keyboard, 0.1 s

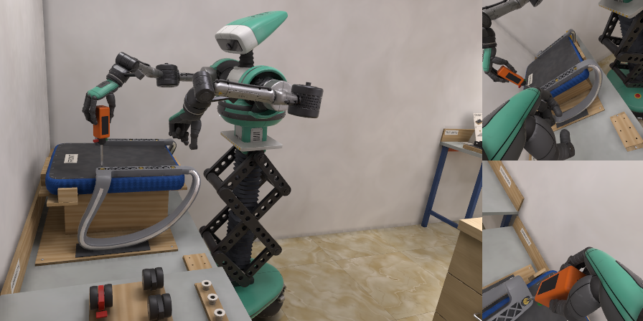R -451 289 1237, -4 100 0, -65 -2 -76, 36, tips 14 17 125, 21 67 126, 4 69 125, -12 59 121, -27 63 110. L -126 303 1044, -1 100 0, 50 1 -86, 13, tips 17 -27 106, 17 -66 107, 6 -43 74, -10 -41 65, -21 -39 59. Base. Camera 739, 3 30 95, 99 -10 0

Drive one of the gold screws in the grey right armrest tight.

R> f3 x16
